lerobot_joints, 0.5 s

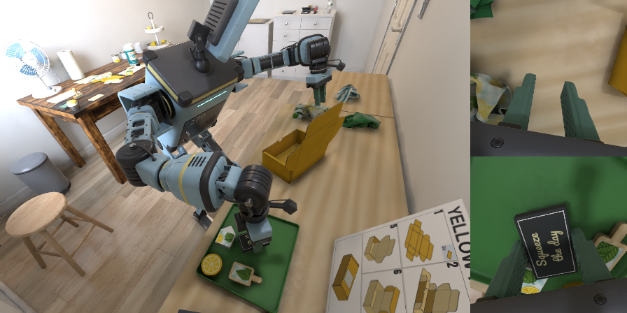R joints 130 37 -92 62 92 -94 -32, 658 -334 52, -1 -2 -100, 84 -55 1, 47. L joints 131 58 -74 109 90 -98 42, 535 300 150, 26 -4 -96, -15 -99 0, 28. Torso joints 279. Base. Camera 836 -555 594, -53 54 -66, 75 66 -7
{"right_j1.pos": 130.4, "right_j2.pos": 37.3, "right_j3.pos": -91.8, "right_j4.pos": 61.5, "right_j5.pos": 92.3, "right_j6.pos": -94.1, "right_j7.pos": -32.5, "right_grip.pos": 43, "left_j1.pos": 131.4, "left_j2.pos": 58.3, "left_j3.pos": -73.9, "left_j4.pos": 108.9, "left_j5.pos": 89.7, "left_j6.pos": -97.9, "left_j7.pos": 41.8, "left_grip.pos": 26, "t1.pos": 278.9, "forward.pos": 0.0, "left.pos": 0.0, "turn_left.pos": 0.0}

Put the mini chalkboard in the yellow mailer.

{"right_j1.pos": 138.3, "right_j2.pos": 38.1, "right_j3.pos": -89.7, "right_j4.pos": 78.1, "right_j5.pos": 98.0, "right_j6.pos": -101.0, "right_j7.pos": 5.4, "right_grip.pos": 33, "left_j1.pos": 132.2, "left_j2.pos": 58.3, "left_j3.pos": -74.4, "left_j4.pos": 108.8, "left_j5.pos": 90.0, "left_j6.pos": -97.9, "left_j7.pos": 41.8, "left_grip.pos": 26, "t1.pos": 276.6, "forward.pos": -0.1, "left.pos": -0.1, "turn_left.pos": 0.0}
